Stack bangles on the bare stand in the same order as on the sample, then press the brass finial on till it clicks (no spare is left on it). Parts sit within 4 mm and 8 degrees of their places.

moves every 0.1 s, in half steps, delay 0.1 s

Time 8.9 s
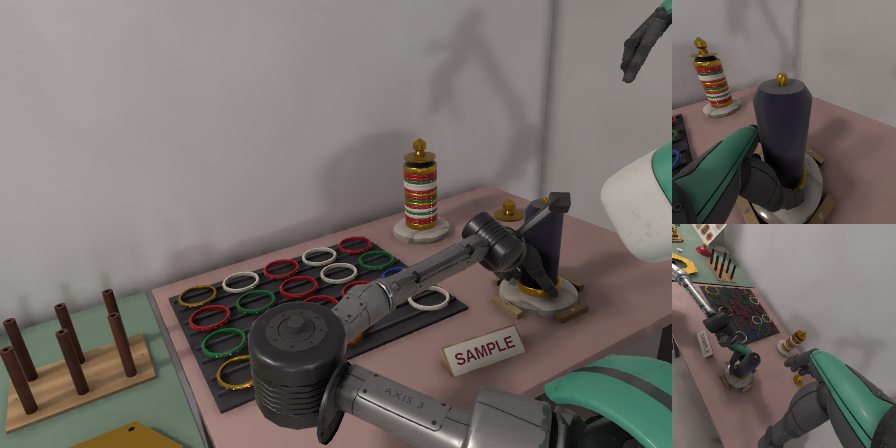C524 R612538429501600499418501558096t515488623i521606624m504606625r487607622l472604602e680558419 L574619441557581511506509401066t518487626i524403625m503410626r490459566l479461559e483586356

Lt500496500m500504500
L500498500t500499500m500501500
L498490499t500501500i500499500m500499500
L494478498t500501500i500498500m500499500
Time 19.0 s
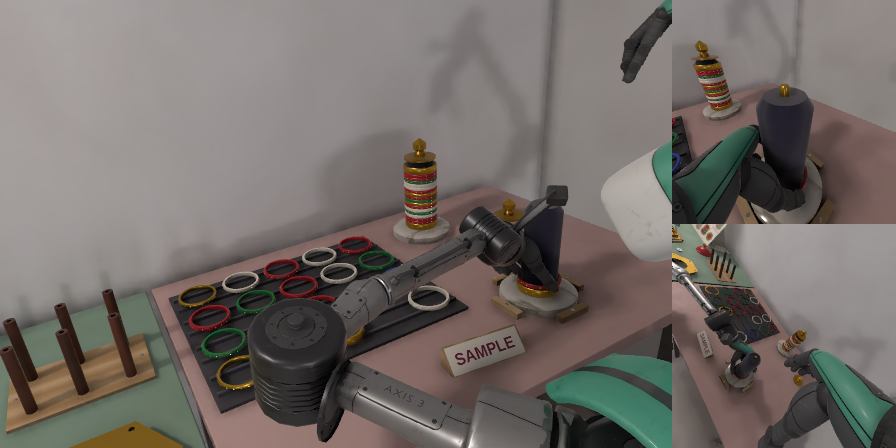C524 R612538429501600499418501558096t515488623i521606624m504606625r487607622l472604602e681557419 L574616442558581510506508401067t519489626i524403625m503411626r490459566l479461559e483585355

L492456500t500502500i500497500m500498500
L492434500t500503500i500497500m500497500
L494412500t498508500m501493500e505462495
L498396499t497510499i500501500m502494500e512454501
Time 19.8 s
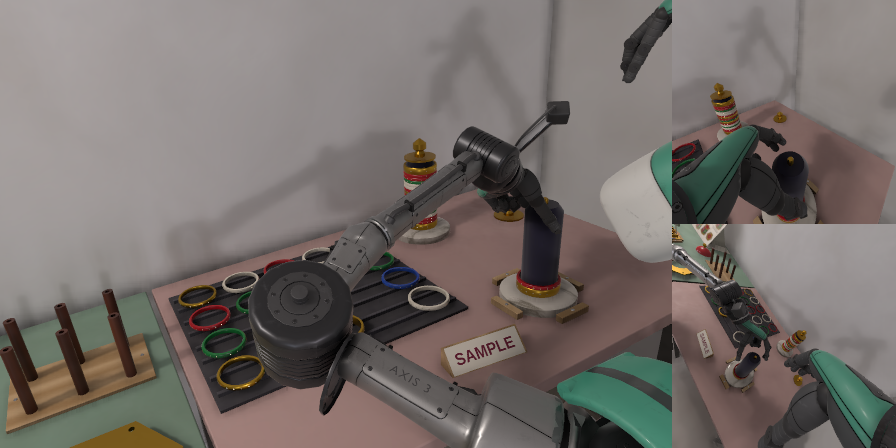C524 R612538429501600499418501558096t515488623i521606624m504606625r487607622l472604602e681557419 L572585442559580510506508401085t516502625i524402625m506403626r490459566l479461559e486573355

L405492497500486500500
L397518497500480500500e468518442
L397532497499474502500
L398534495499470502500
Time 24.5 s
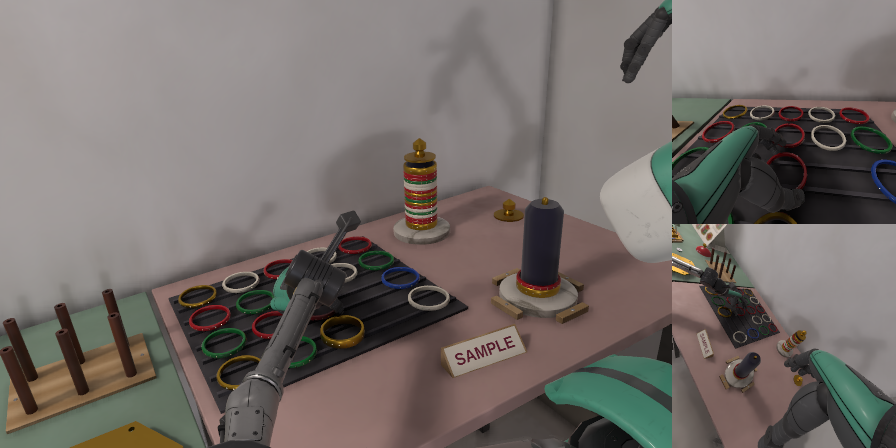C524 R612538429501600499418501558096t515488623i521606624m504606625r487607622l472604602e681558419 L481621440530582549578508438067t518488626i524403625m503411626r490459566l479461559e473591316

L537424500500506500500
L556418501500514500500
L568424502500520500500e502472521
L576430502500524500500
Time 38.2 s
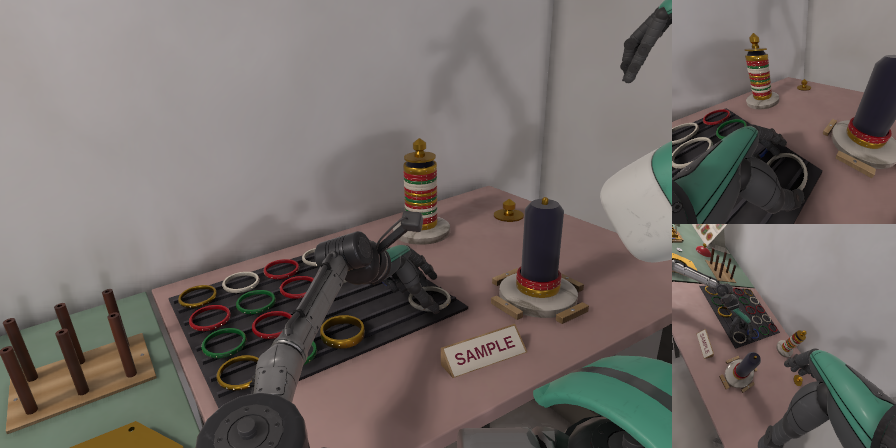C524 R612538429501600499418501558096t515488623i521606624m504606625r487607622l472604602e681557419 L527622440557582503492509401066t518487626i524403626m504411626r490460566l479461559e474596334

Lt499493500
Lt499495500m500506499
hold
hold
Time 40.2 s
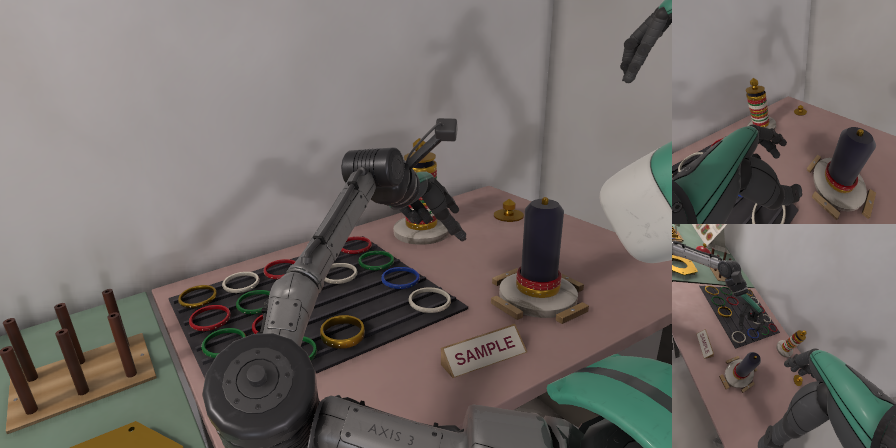C524 R612538429501600499418501558096t515488623i521606624m504606625r487607622l472604602e681557419 L541586441558581507499509400057t518482626i524403626m503416625r490460566l479461559e478582342

L584442502501492498500
L591452502500492500500
L596470503498494499500
L596482503501494498500e533464540
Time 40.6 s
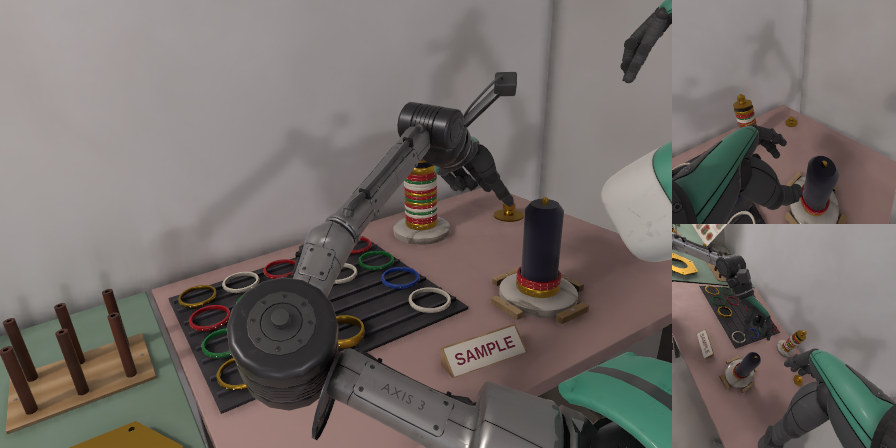C524 R612538429501600499418501558096t515488623i521606624m504606625r487607622l472604602e681557419 L557577441558581509504509400057t518482626i524403626m503416625r490460566l479461559e482575348

L582496502e531466531
L562502500e523478523
L533504501
hold
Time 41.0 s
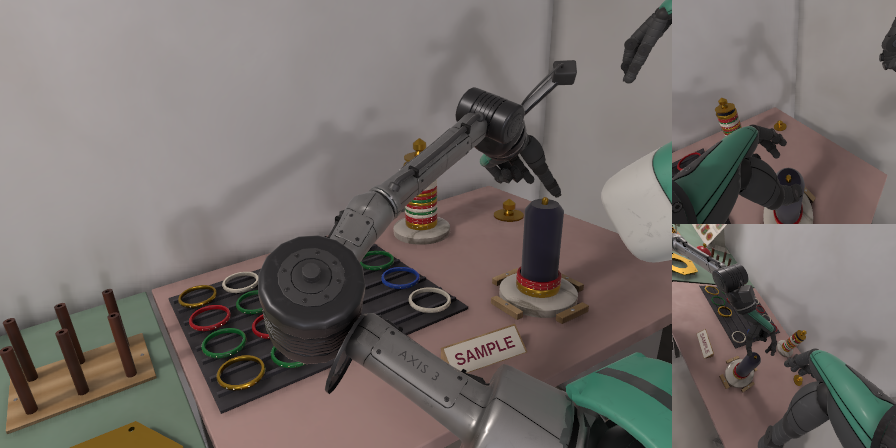C524 R612538429501600499418501558096t515488623i521606624m504606625r487607622l472604602e681557419 L574576442558581511506509401057t518482626i524403626m503416625r490460566l479461559e488568355

hold
hold
L482510497t497510499i500512500m503498501
L461522498t497516499i500506500m503493501
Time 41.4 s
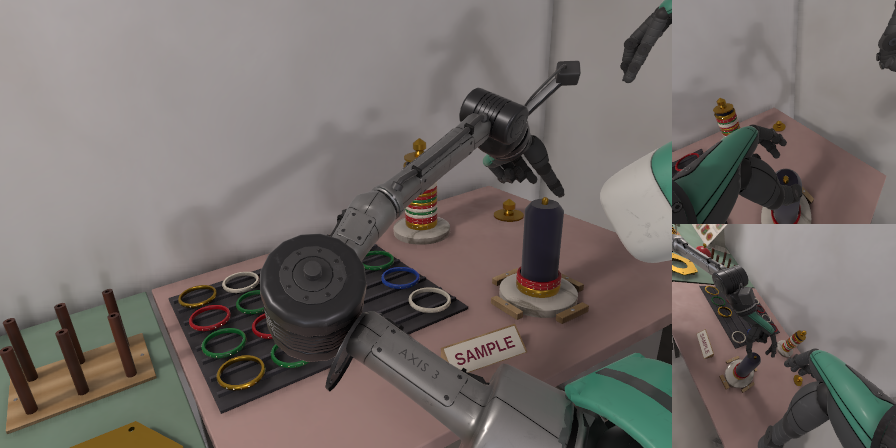C524 R612538429501600499418501558096t515488623i521606624m504606625r487607622l472604602e681557419 L574576442558580511506509401057t518482626i524403626m504416625r490460566l479461559e489568356

L438538498500498500500t498519498i500498499m502488500
L424550496499496502500t499514499i500492500m501489500
L416560496499496502500i500494500
L414566497499496502500m500497500e468542450
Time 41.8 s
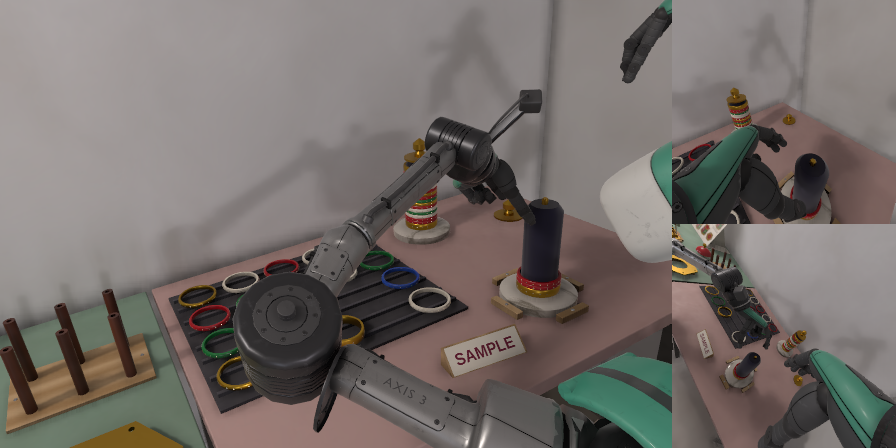C524 R612538429501600499418501558096t515488623i521606624m504606625r487607622l472604602e681558419 L557587442558581512508509401085t515503624i524403626m507404626r490460566l479461559e481577347

L414570497499496502500e473534447
L416570498499496502500
L418572496499496502500
L422574497499496502500
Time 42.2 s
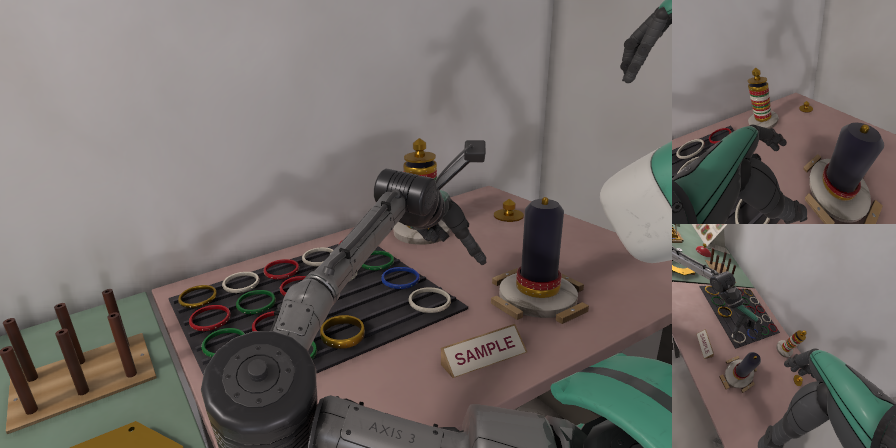C524 R612538429501600499418501558096t515488623i521606624m504606625r487607622l472604602e681558419 L541600441556582513511509401086t515504624i524403626m506403625r490460566l479461559e477583339

L436564497500496500500
L455548498
L475526500
hold
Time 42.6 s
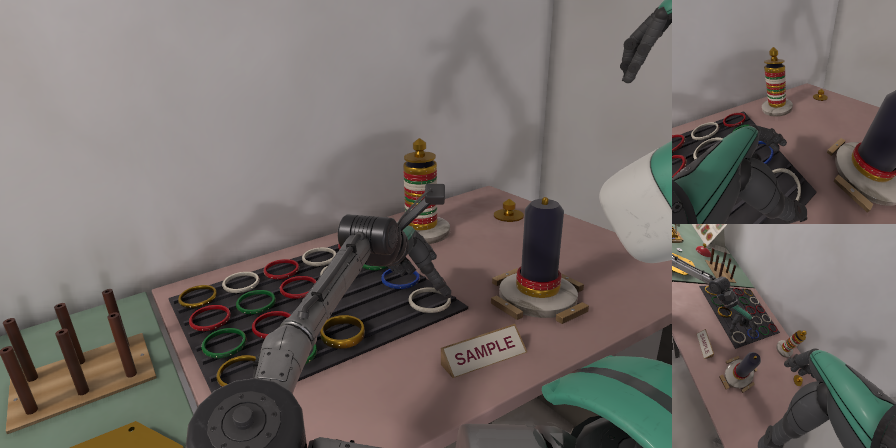C524 R612538429501600499418501558096t515488623i521606624m504606625r487607622l472604602e681558419 L529613441556582514513509401086t515504624i524403626m506403625r490460566l479461559e474590332

L500500500
hold
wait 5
L495518495
L491538489
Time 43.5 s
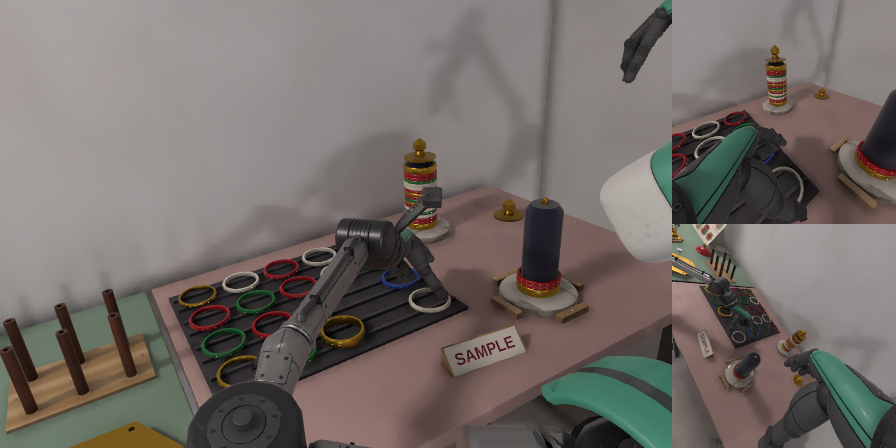C524 R612538429501600499418501558096t515488623i521606624m504606625r487607622l472604602e681558419 L529613441556582514513509401086t515504624i524403626m506403625r490460566l479461559e474590331

L492542492
L497532497
L500516500
L501506498
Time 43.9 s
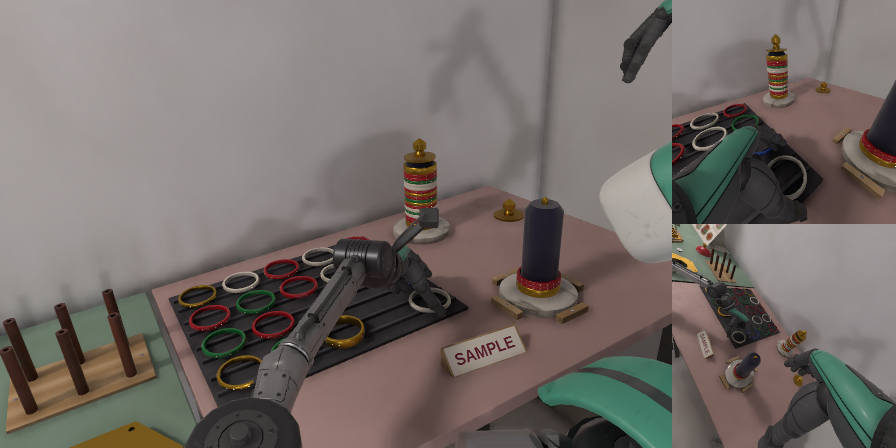C524 R612538429501600499418501558096t515488623i521606624m504606625r487607622l472604602e681558419 L527621440556582515513509401086t515504624i524403626m506403625r490460566l479461559e474593329

hold
hold
L500498500t501495500m498506500
Lt502487502
Lt502488501m498506500
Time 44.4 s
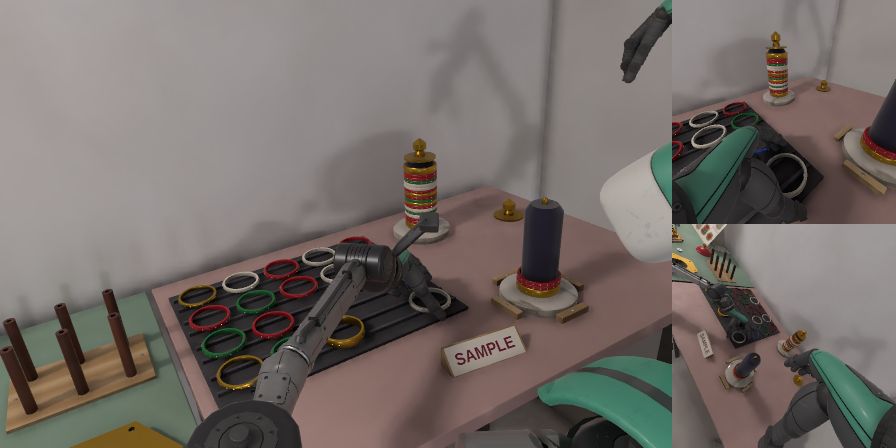C524 R612538429501600499418501558096t515488623i521606624m504606625r487607622l472604602e681557419 L527622440556582514513509401085t515503624i524403626m506404625r490460566l479461559e474593329

Lt502488501m499506500
Lt501492500m499505500
Lt501493500m500505500
Lt501493500m500505500
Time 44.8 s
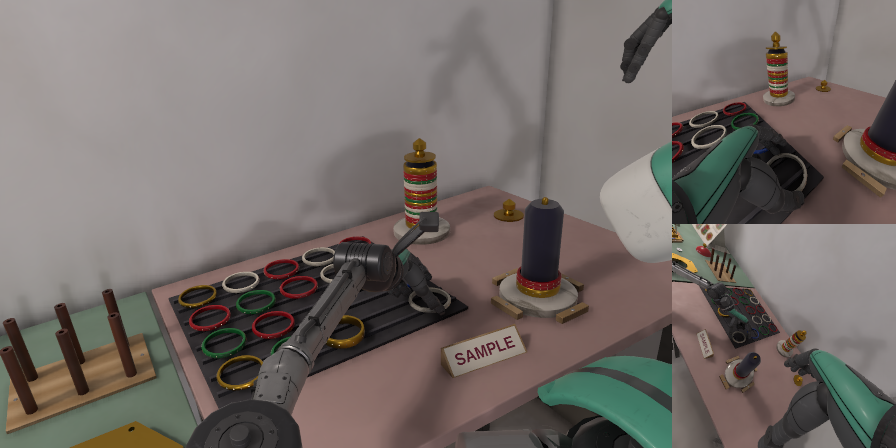C524 R612538429501600499418501558096t515488623i521606624m504606625r487607622l472604602e681558419 L527621440556582514513509401068t517489626i524403626m504411625r490460566l479461559e474593329

hold
hold
L500482500t499495500
L502462501e501482502
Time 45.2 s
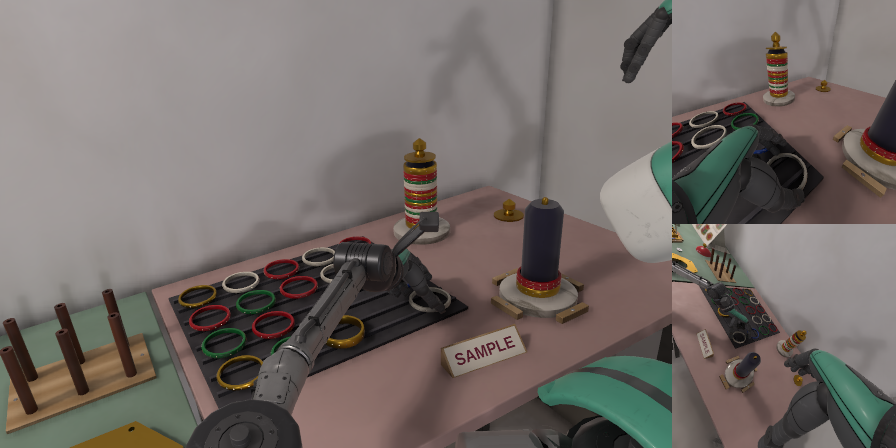C524 R612538429501600499418501558096t515488623i521606624m504606625r487607622l472604602e681558419 L527621440556582514513509401066t518488626i524403626m504411626r490460566l479461559e474593329

L508438500
L515418500
L523408500500502500500
L532404503500504500500
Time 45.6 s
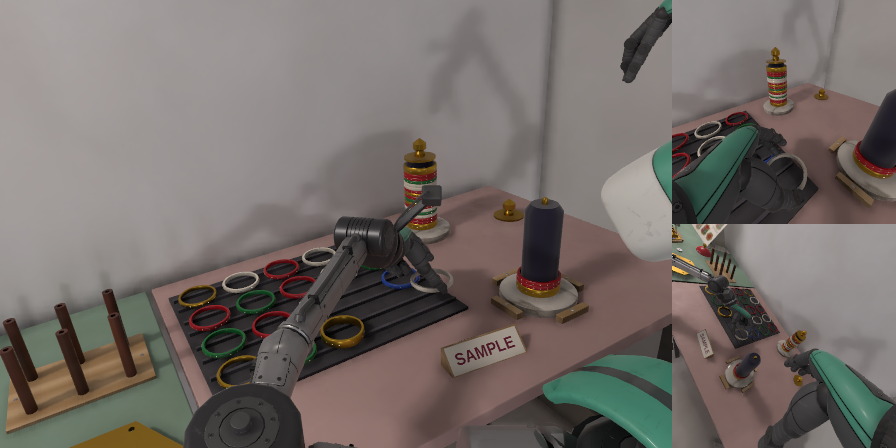C524 R612538429501600499418501558096t515488623i521606624m504606625r487607622l472604602e681557419 L529609440556582515513509401066t518488626i524403626m504411626r490460566l479461559e474589330

L545408504e513460537
L555414503501504498500e515460537
L565422503501504498500e518460540
L574430503501504498500e521460543
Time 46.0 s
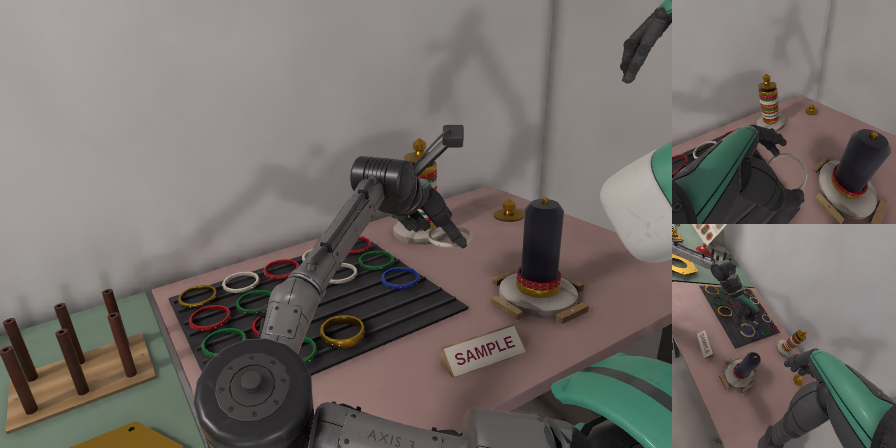C524 R612538429501600499418501558096t515488623i521606624m504606625r487607622l472604602e681558419 L539588440557581513510509401066t518488626i524403626m504411626r490460566l479461559e477580340

L584442504501504498500e527460547
L590454504501504498500e529462545
L596468505
L596482505501502498500
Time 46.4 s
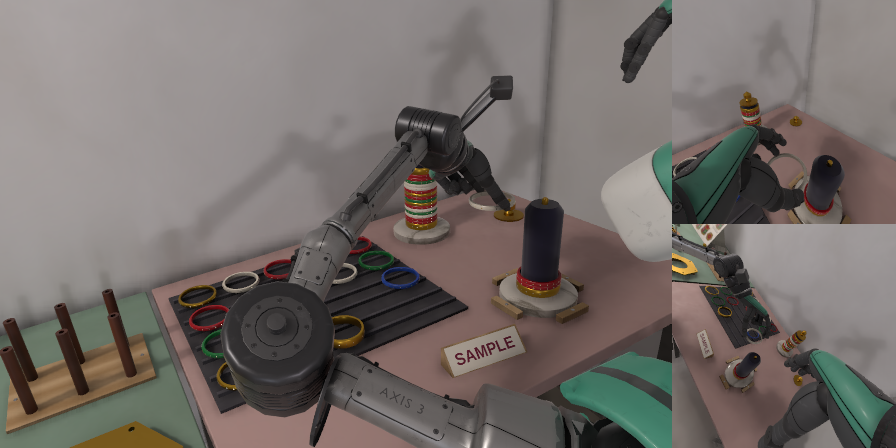C524 R612538429501600499418501558096t515488623i521606624m504606625r487607622l472604602e680558419 L558577441558581511507509401066t518488626i524403626m504411626r490460566l479461559e484571349

L582492504
L560502500
L534504499
hold
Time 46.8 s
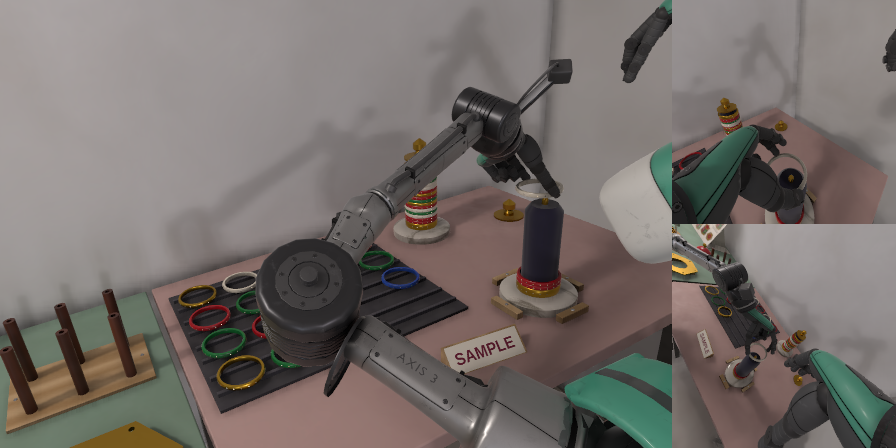C524 R612538429501600499418501558096t515488623i521606624m504606625r487607622l472604602e680558419 L573575442559580511507509401066t518488626i524403626m504411626r490460566l479461559e488568355

L500500500
hold
L500502500
L499514498
L499530498e493506494
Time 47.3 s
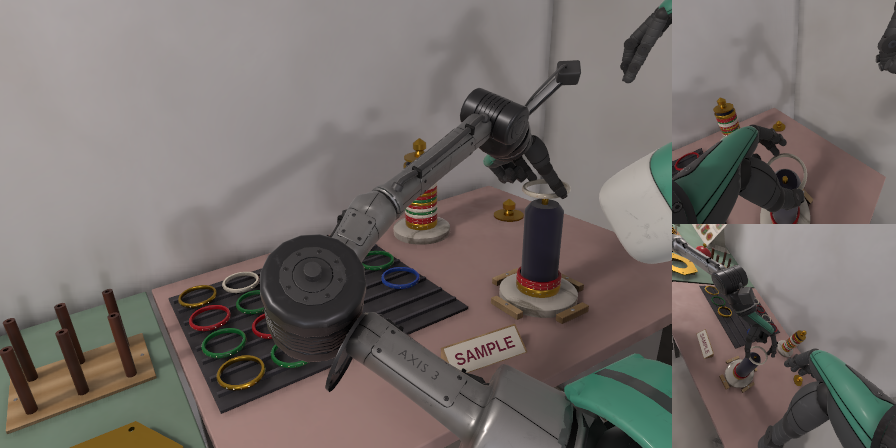C524 R612538429501600499418501558096t515488623i521606624m504606625r487607622l472604602e680558419 L574576442559580511507509401066t518488626i524403626m504411626r490460566l479461559e488569356

L499540498e491510494
L501546498e493512496
L501562498e487522494
L500572500e486524496
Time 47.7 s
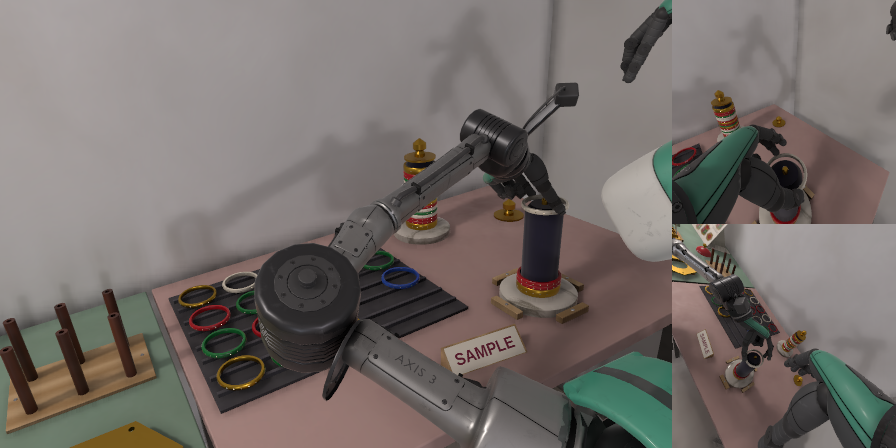C524 R612538429501600499418501558096t515488623i521606624m504606625r487607622l472604602e681558419 L574585442559580511507509401066t518488626i524403626m504411626r490460566l479461559e486571355

L498580499
L501584498
L501578498
L501568498498500499500
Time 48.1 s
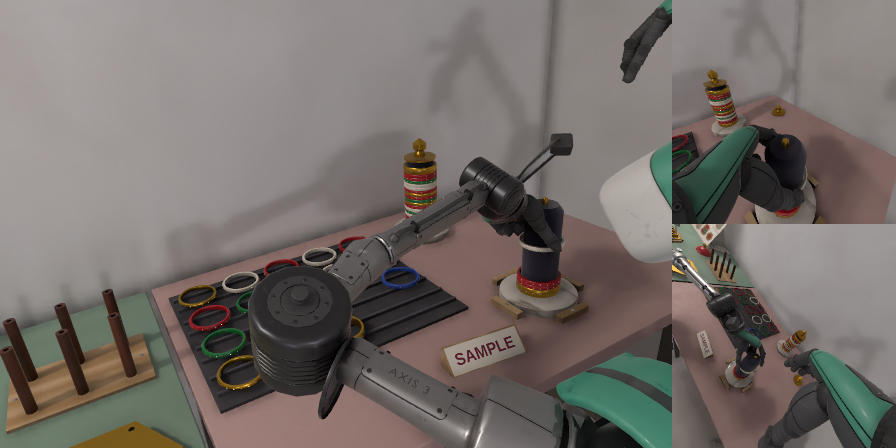C524 R612538429501600499418501558096t515488623i521606624m504606625r487607622l472604602e681558419 L574601442559580511507509401066t518488626i524403626m504411626r490460566l479461559e484576354

L501548498
L501532498e498508499
hold
L501504498
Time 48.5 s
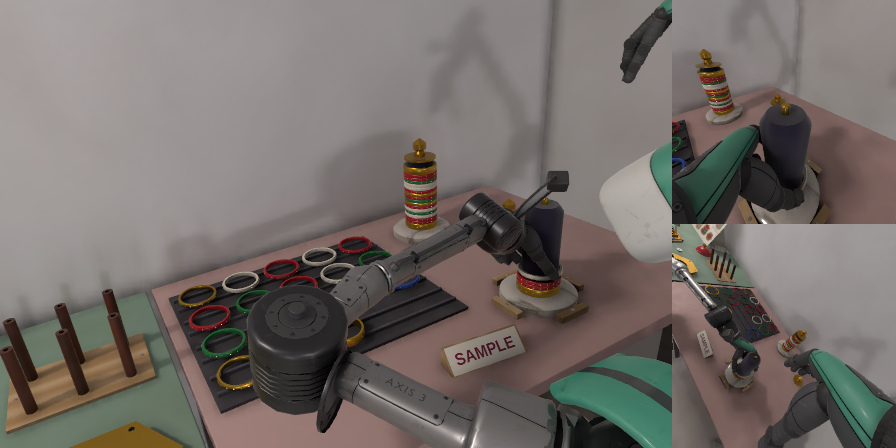C524 R612538429501600499418501558096t515488623i521606624m504606625r487607622l472604602e681557419 L574612442559580511507508401066t518488626i524403626m504411626r490460566l479461559e483581355

hold
hold
Lt499497500m500504500
L500498500t500499500m500501500
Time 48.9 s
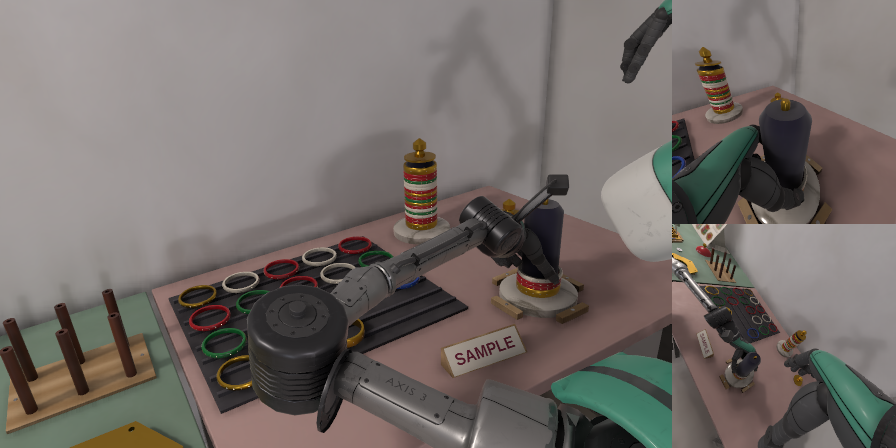C524 R612538429501600499418501558096t515488623i521606624m504606625r487607622l472604602e681557419 L574612442559580511507508401066t518487626i524403626m504411626r490460566l479461559e483581355

L498492499t500501500m500499500
L496480499t500501500i500498500m500499500
L492458500t500502500i500497500m500498500
L490436499t499509500i500496500m501493500
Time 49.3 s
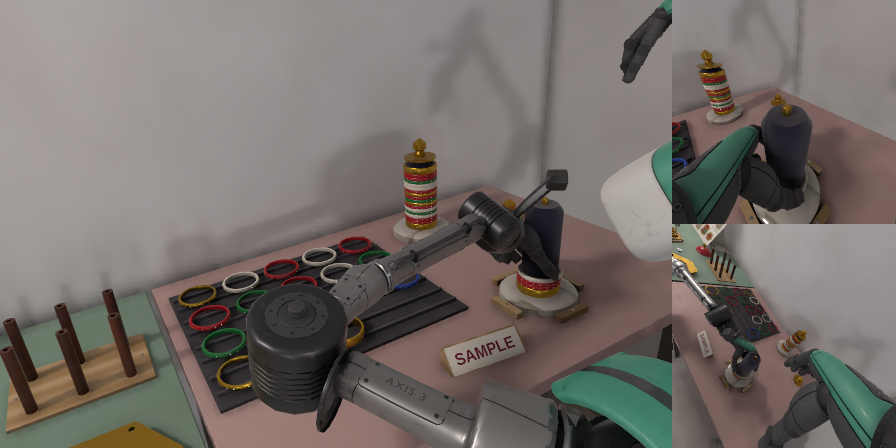C524 R612538429501600499418501558096t515488623i521606624m504606625r487607622l472604602e681557419 L573608442559580511507508401068t518488626i524401626m504410626r490460566l479461559e483580354

L494414500t498511499i500499500e506464493
L498400501t498511499i500501500m502495500
L499392502t498508499i500503500
L493402504t499505499i500503500
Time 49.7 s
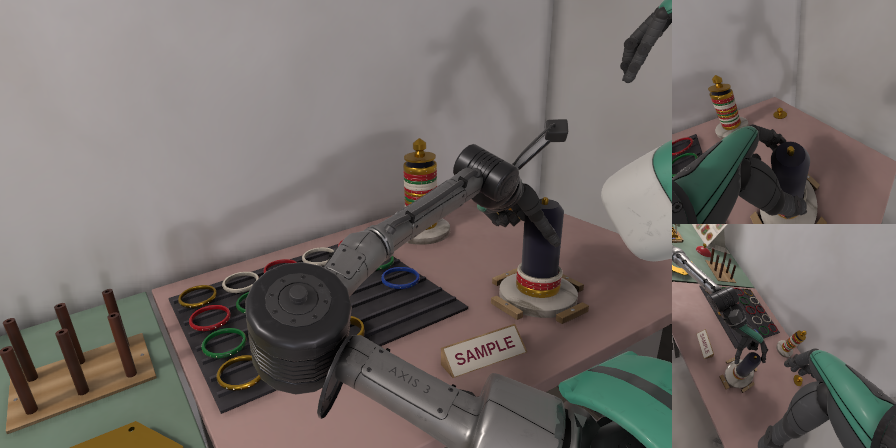C524 R612538429501600499418501558096t515488623i521606624m504606625r487607622l472604602e681557419 L572588442559580511507508401084t516501625i524401626m505403626r490460566l479461559e485572354

L463438521502496501500
L434480538502490501500e496498491
L417514548500480500500
L415532547499472502500
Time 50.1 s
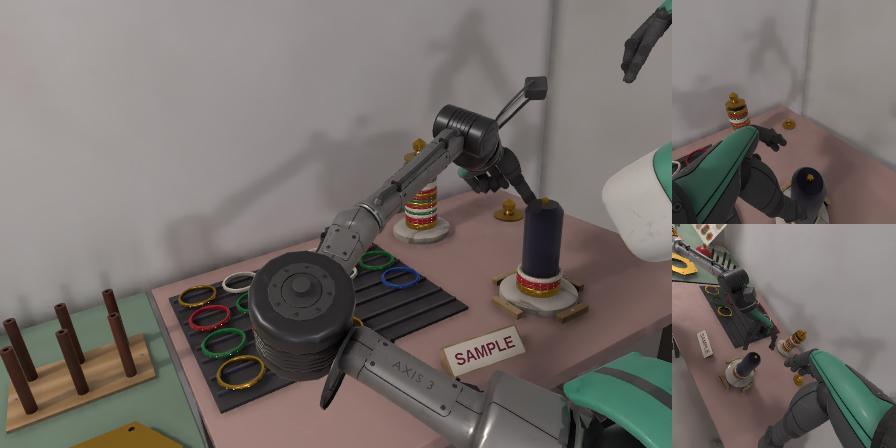C524 R612538429501600499418501558096t515488623i521606624m504606625r487607622l472604602e681557419 L562581447558580514512509401085t515503625i524403626m506403626r490460566l479461559e486571353

L417540546499466502500
L422542543499464502500
L425544540499462502500
L427544540499462502500e499502498
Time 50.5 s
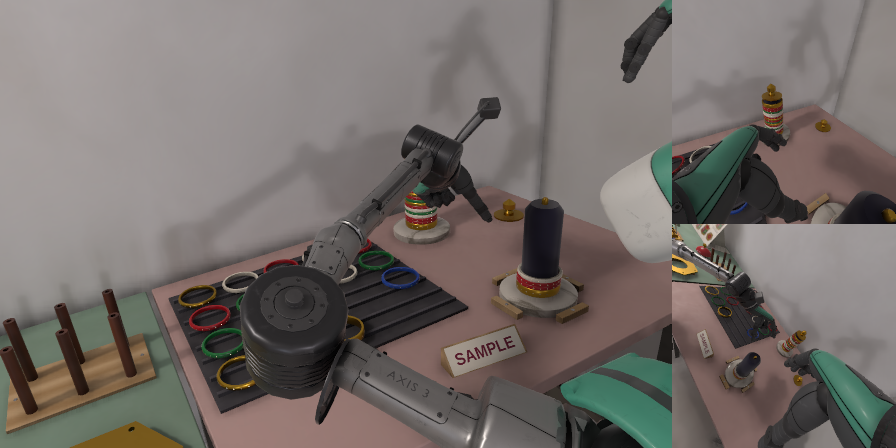C524 R612538429501600499418501558096t515488623i521606624m504606625r487607622l472604602e681557419 L543590458551581529538508408086t515503625i524403626m506403626r490460566l479461559e483574351

L429544541499464502500e499500502
L431544539499464502500
L431546539499462502500
L426550542499462502500
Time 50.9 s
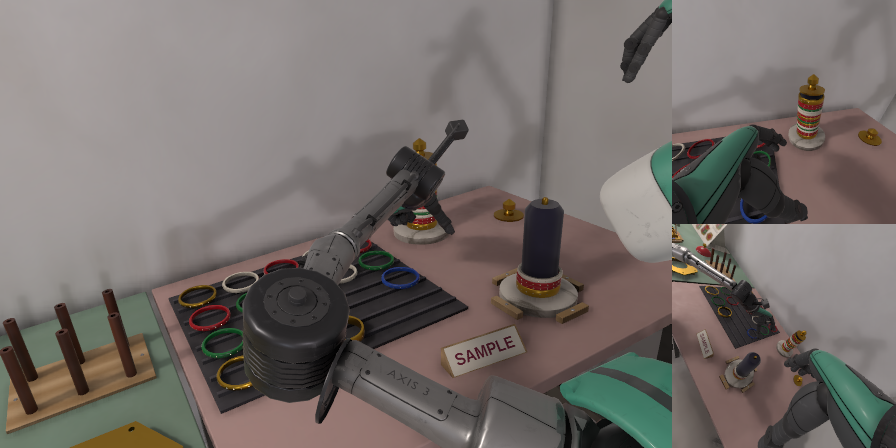C524 R612538429501600499418501558096t515488623i521606624m504606625r487607622l472604602e681557419 L529599466543581539559508419086t515503625i524403626m506403626r490460566l479461559e484574351

L424552544499466502500
L426550544501470502500e510510523
L436542537501478502500e510510523
L451530528499488502500
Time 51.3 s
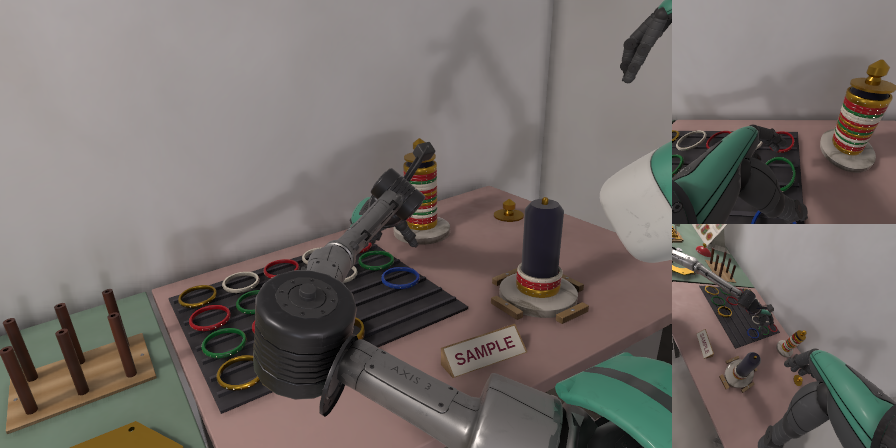C524 R612538429501600499418501558096t515488623i521606624m504606625r487607622l472604602e681557419 L513610476532582548576508435086t515503625i524403626m506403626r490460566l479461559e485577356

L473518515499494502500
L490506506
hold
hold
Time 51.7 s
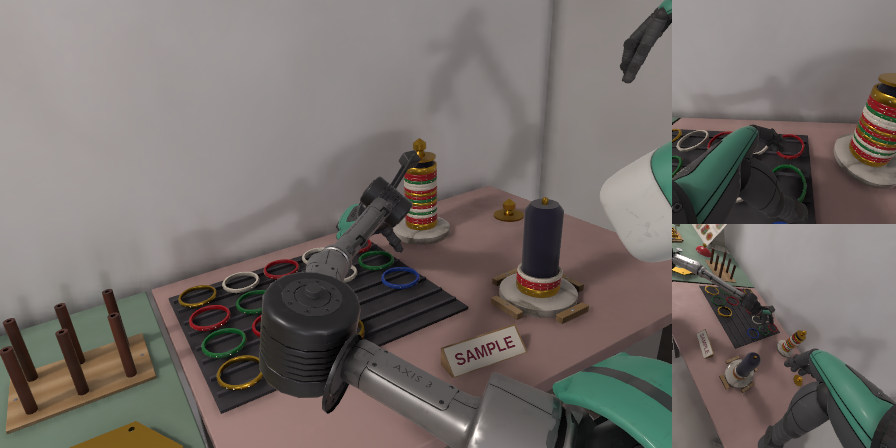C524 R612538429501600499418501558096t515488623i521606624m504606625r487607622l472604602e681557419 L508613479530582549578509438086t515503625i524403626m506403626r490460566l479461559e486579358

L503522497
L503542497
L501544496
L501528498
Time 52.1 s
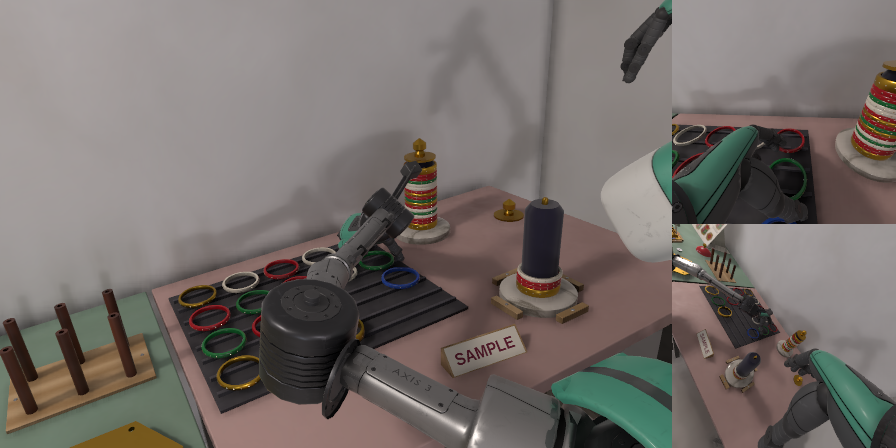C524 R612538429501600499418501558096t515488623i521606624m504606625r487607622l472604602e681557419 L508619478529582549578509438086t515503625i524403626m506403626r490460566l479461559e485582358

L501516498
hold
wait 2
Lt501493500m498506500
Lt502487501
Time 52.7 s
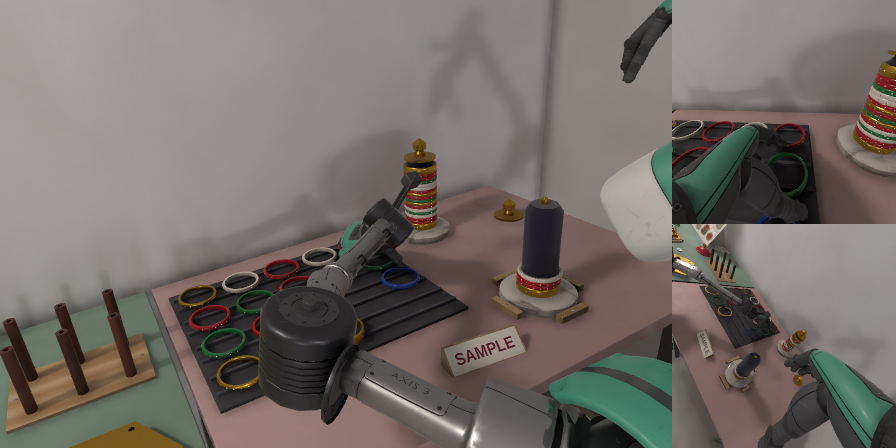C524 R612538429501600499418501558096t515488623i521606624m504606625r487607622l472604602e681557419 L508622478529582549578509438085t515503625i524403626m506403626r490460566l479461559e485583358

Lt501488501m498506500
Lt501489501m499506500
Lt501491500m500506500
Lt501493500m500506500
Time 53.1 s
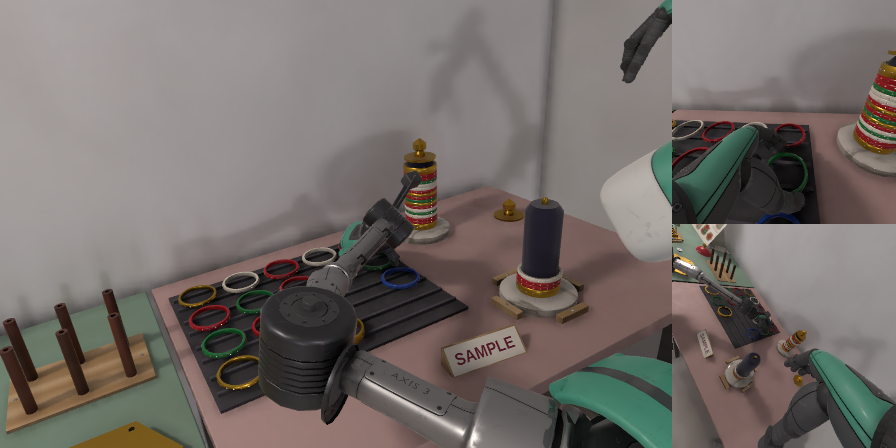C524 R612538429501600499418501558096t515488623i521606624m504606625r487607622l472604602e681557419 L508622478529582549578509438069t517490626i524403626m503410626r490460566l479461559e485583358

Lt501492500
hold
hold
L502482499t499494500
